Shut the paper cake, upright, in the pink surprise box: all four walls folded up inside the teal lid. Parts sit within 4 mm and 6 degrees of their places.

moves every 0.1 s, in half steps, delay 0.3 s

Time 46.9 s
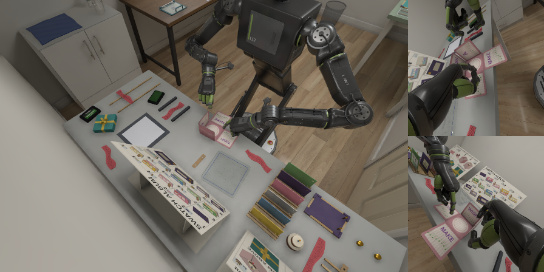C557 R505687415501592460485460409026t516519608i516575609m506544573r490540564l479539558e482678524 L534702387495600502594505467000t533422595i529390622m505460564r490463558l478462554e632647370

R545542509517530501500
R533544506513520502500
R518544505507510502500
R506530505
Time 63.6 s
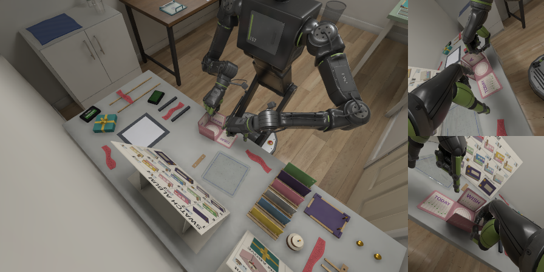C557 R507695410489598486440482422000t517534606i520547605m506545563r490543556l478542551e504690499 L531690379495600503585506447067t517507625i516394624m506457573r490461565l479462558e626643367

L499500509501494502500t500486497i500513501
L497500511501490504500t500491491i500511493
L497498511501490504500t500490485i499511488
L497498511501490504500t500491490i500510489
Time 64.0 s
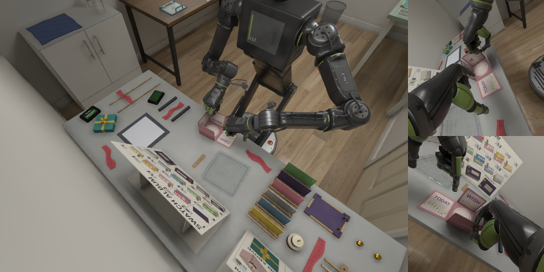C557 R507695410489598486440482422000t517534606i520547605m506545563r490543556l478542551e504690499 L531690379495600503585506448055t515500625i515403626m506456574r490460566l479461559e626643367

L498500513503488503500t500489499i501512496m500500498r500500498l500499498
L497502511503488503500t500499497i501502494m500500499r500500499l501500500
L497502511501490504500t501493496i501505499m500500499r500500499l500500499
L497504511501490504500t500504496i500495497m500500501r500500501l500500501
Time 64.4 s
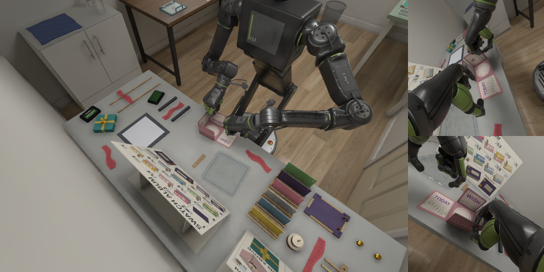C557 R507695410489598486440482422000t517534606i520547605m506545563r490543556l478542551e504690499 L531690381492600503589508454034t516486611i515419615m506456574r490460566l479461560e628643367

L498510513501488504500t500499500i500502499m500501500r499500500l500500499
L497518511501488504500t500505500i500497497m500500501r500500501l500500501
L499524509501492504500
Ri503488491 L498528507501496502500
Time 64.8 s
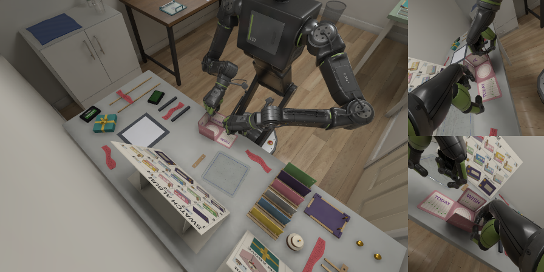C557 R507695410489598486440482422000t517534606i520547605m506545563r490543556l478542551e504690499 L530691383489599504592511462026t516481608i516424612m506456573r490460565l478461559e631644368

L499530504
L499532504
L499530503
L499522503
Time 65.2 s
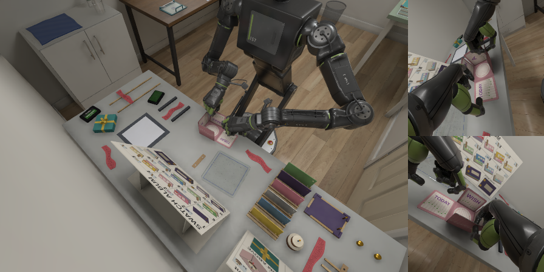C557 R507695410489598486440482422000t517534606i520547605m506545563r490543556l478542551e504690499 L530696385487599505594514468031t516485608i516421609m506456574r490460566l478461560e632646369

L499514503
hold
hold
hold
